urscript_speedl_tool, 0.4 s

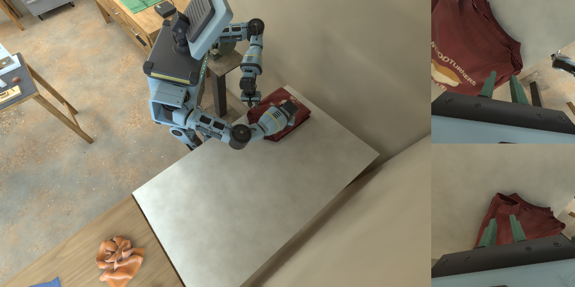R 291 1077 676, -6 99 11, -96 -9 27, 29. L 161 1078 844, 24 97 1, -93 23 28, 30. Base. Camera 1215, -6 88 48, 100 7 0

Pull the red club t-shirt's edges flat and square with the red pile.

speedl(in_tool([-0.009, -0.014, 0.018, -0.13, -0.01, 0.67]), a=5) # right
rq_move(189) # right
speedl(in_tool([-0.013, -0.005, 0.020, 0.05, 0.24, 0.61]), a=5) # left
rq_move(191) # left
set_base([0.000, 0.000, 0.000])
